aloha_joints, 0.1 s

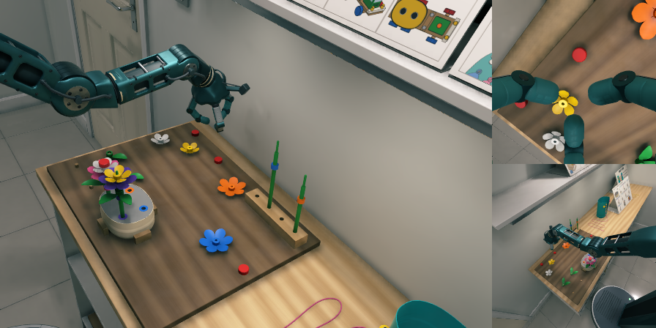R joints -3 41 56 10 -47 164, 706 43 953, 19 1 -98, -95 -24 -19, 29, tips 0 -23 137, 19 11 136, -20 12 137. Torso joints 768. Base. Camera 119 -850 1634, 49 62 -61, 82 -58 7
[-0.045, 0.718, 0.976, 0.177, -0.819, 2.869, 0.20, 0.000, -0.023, 0.137, 0.019, 0.011, 0.136, -0.020, 0.012, 0.137, 0.768, 0.000, 0.000, 0.000]

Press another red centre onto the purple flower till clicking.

[-0.046, 0.718, 0.995, 0.173, -0.839, 2.874, 0.20, 0.000, -0.023, 0.137, 0.020, 0.011, 0.136, -0.020, 0.011, 0.137, 0.743, 0.000, 0.000, 0.000]
